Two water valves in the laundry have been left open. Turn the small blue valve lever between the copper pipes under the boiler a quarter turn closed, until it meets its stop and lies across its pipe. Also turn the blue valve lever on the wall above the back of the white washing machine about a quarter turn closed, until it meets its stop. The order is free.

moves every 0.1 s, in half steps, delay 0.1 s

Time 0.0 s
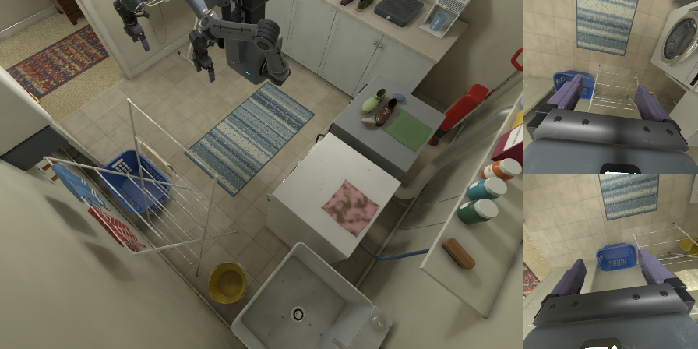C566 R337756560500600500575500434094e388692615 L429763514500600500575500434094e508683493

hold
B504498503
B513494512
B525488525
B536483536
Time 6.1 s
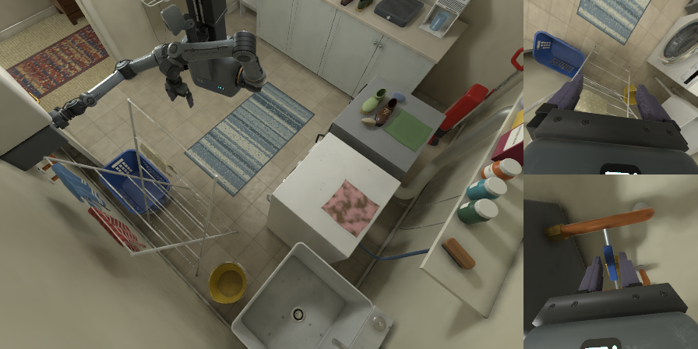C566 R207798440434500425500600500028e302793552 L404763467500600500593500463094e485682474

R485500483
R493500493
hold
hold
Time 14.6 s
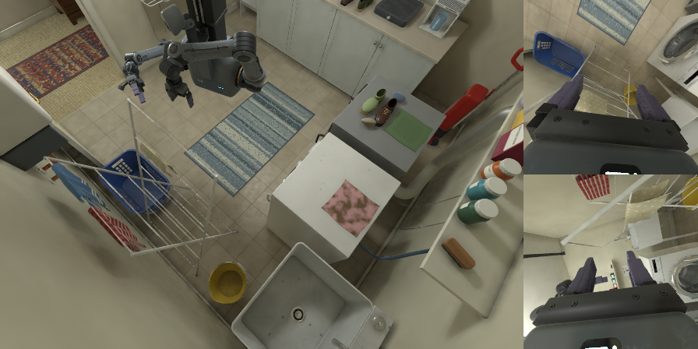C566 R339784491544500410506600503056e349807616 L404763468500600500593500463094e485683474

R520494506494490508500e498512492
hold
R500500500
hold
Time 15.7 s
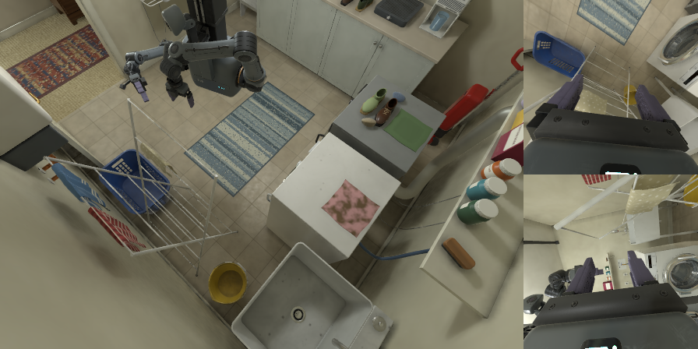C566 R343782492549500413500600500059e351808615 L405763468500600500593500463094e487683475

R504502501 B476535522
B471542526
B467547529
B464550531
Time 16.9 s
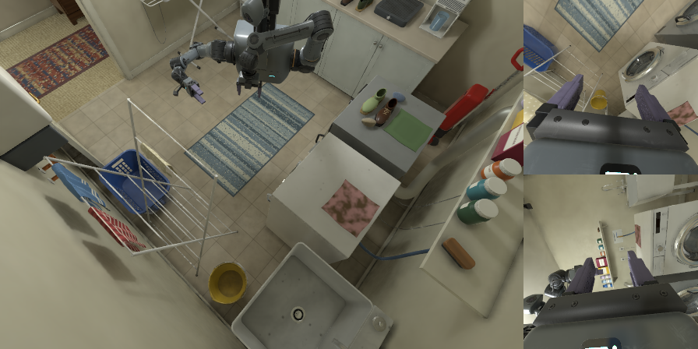C566 R426783493570500428500600500059e401808613 L492763485500600500599500488094e568683511

B490515509
B496506504
B503502505
B510503511
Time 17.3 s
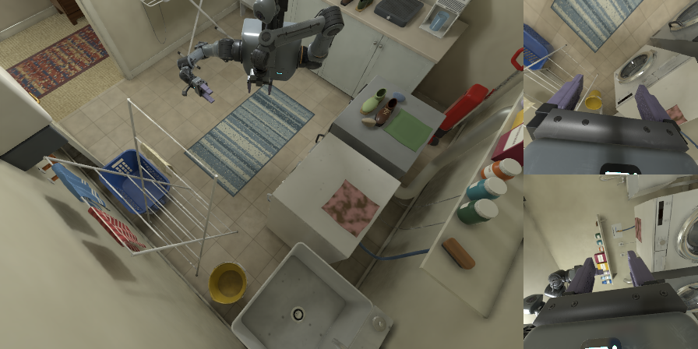C566 R437783494572500430500600500059e407808614 L502763488500600500600500491094e578683517

B516506520
B522509529
B528513537
B534515544
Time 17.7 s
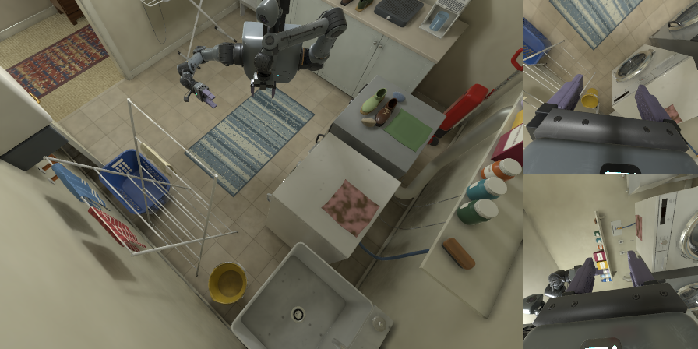C566 R442783483576500435500600500059e406808601 L508763481500600500600500497094e582683514

B539518551
B544520557
B548522563
B551524568
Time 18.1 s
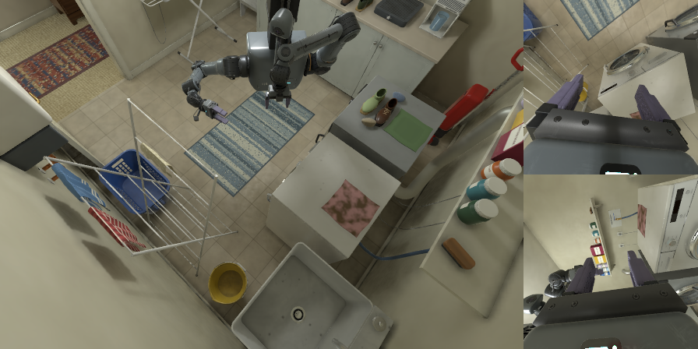C566 R462783455585500447500600500059e409808566 L528763463500600500599500512094e596683507

B554526572
B557527575
B559528578
B560529580
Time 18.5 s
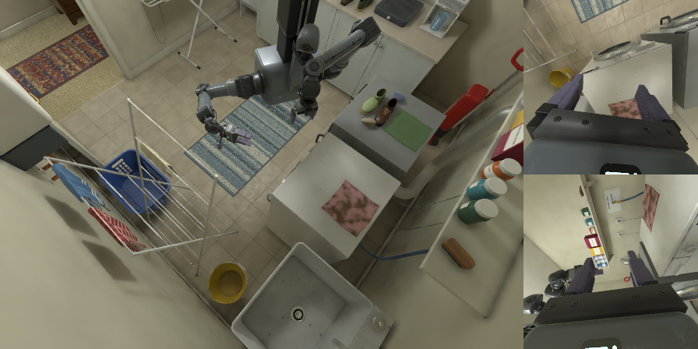C566 R493783425593500464500600500059e422808518 L556763446500600500595500531094e617683502

B561529581
B561529581
B560529580
B558528578
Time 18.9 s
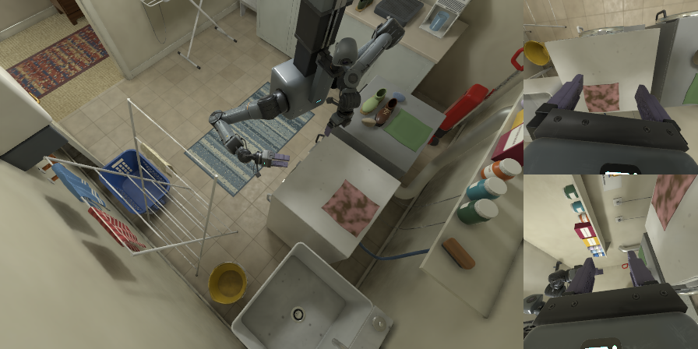C566 R547783393600500491500600500059e449808468 L601763430500600500583500556094e642683501

B557527575
B554525572
B551524568
B547522562
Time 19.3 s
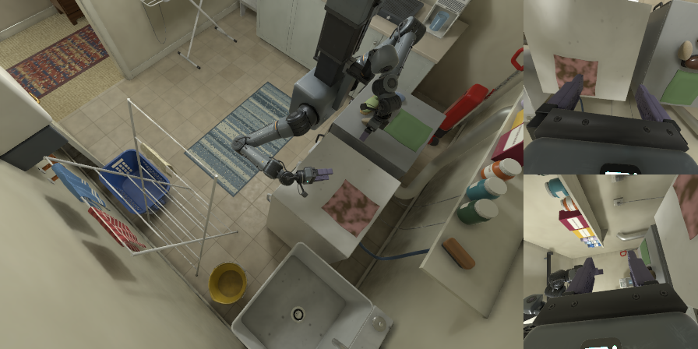C566 R597783379599500515500600500059e484808429 L642763428500600500568500574094e665683506

B543520556
B538517550
B533514543
B528512536
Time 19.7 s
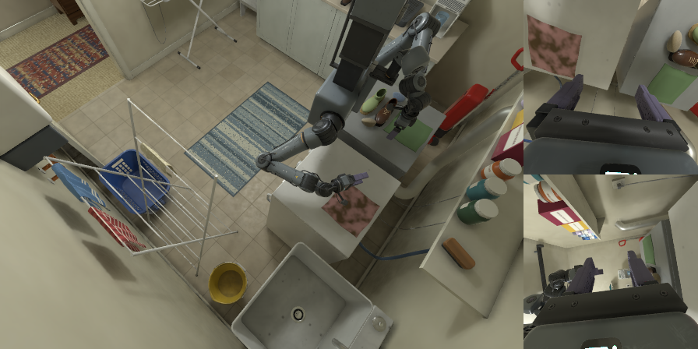C566 R637783377595500532500600500059e517808406 L673763432500600500554500584094e681683513

B522509529
B515506520
B509503511
hold
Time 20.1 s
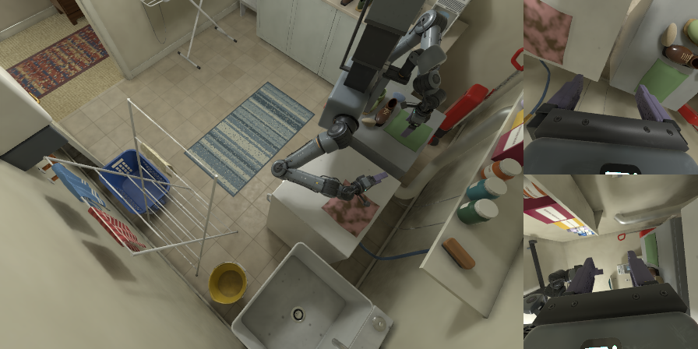C566 R658783378591500541500600500059e535808396 L688763437500600500546500589094e689683518

hold
hold
hold
hold
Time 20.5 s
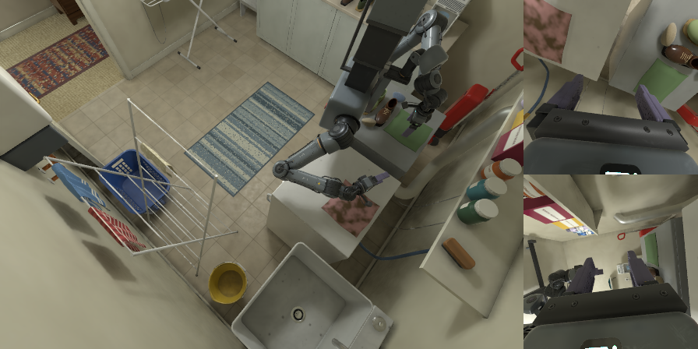C566 R658783378591500541500600500059e536808396 L688763437500600500545500589094e689683518

R516504479
R534508455
R551508432
R558512420
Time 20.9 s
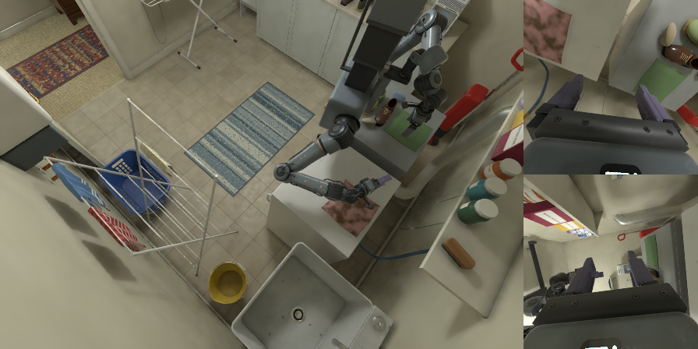C566 R662784373591500541500600500059e539807390 L688763437500600500545500589094e689683518

R557514413
R555514409
R553512408500504500500
R550512406500506500500
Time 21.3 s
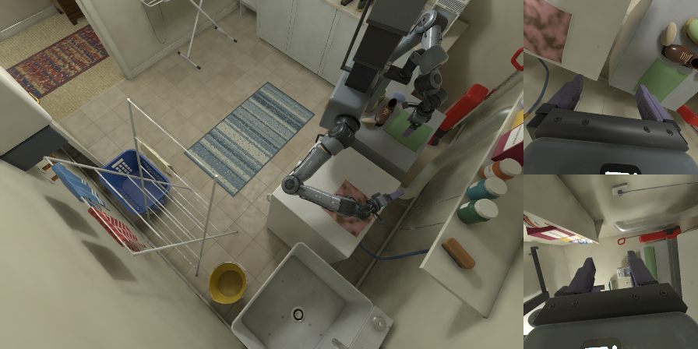C566 R675786355591500542500600500059e549803371 L688763437500600500545500589094e689683518

R546514404500508500500
R544514401500510500500
R538514398500512500500
R534512398500514500500
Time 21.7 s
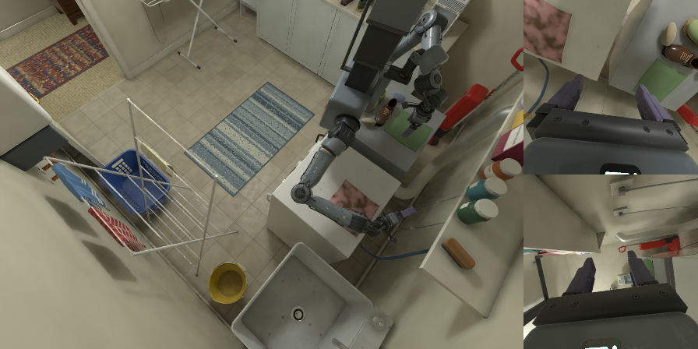C566 R685789333593500537500600500059e559796358 L688763437500600500545500589094e689683518

R531514398500514500500
R528514396500514500500
R525512393500514500500
R523512392500516500500
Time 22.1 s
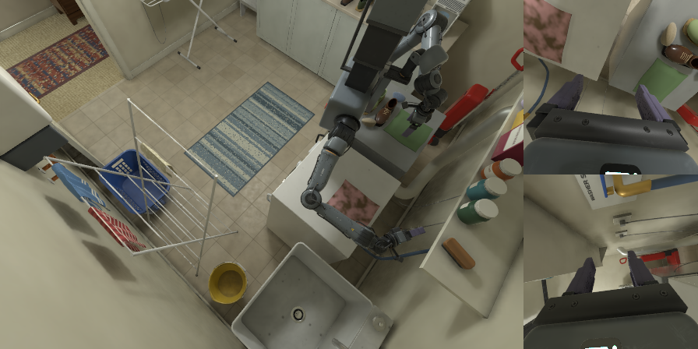C566 R691792314596500529500600500059e568789349 L688763437500600500545500589094e689683518

R527512394500522500500
R533512399500524500500
R544508428500522500500
R552504460500518500500
